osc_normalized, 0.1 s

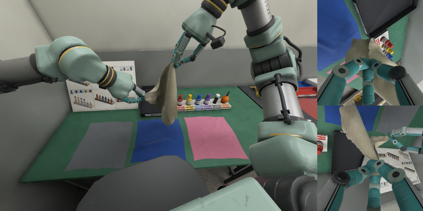R 448 -199 361, 21 41 -89, 41 79 46, 0, tips 0 -3 146, 10 -3 148, 3 8 146. L 457 -57 231, 25 -58 -78, 95 0 31, 0, tips 0 4 148, 6 -4 148, -5 -7 147. Base. Head -17 43. Camera 105 -26 506, 70 -22 -68, -30 -96 0

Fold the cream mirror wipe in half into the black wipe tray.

[0.018, -0.010, -0.013, -0.021, -0.028, 0.050, 0.36, 0.000, 0.000, 0.000, 0.000, 0.000, 0.000, 0.000, 0.000, 0.000, 0.000, 0.025, 0.023, 0.024, 0.006, -0.010, 0.39, 0.000, 0.000, 0.000, 0.000, 0.000, 0.000, 0.000, 0.000, 0.000, 0.000, 0.000, 0.000, 0.000, 0.000]
